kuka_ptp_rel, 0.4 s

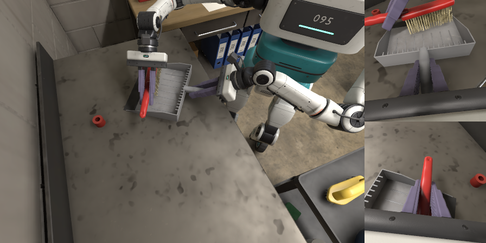R joints -28 66 38 116 -99 58 -9, 480 -434 62, 70 24 -67, 32 -95 0, 22. L joints 58 -6 -75 95 -133 57 13, 357 -301 38, 14 -78 -61, -99 -17 0, 22. Torso joints 347. Camera 788 -167 636, -44 -18 -88, -40 92 1

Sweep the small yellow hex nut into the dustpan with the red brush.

R: PTP_REL {A1 5.67, A2 5.74, A3 -3.41, A4 -16.41, A5 10.85, A6 0.14, A7 -13.40}
R: GRIP(0.0)
L: PTP_REL {A1 -0.02, A2 0.03, A3 0.01, A4 0.05, A5 -0.02, A6 0.00, A7 0.00}
L: GRIP(0.0)
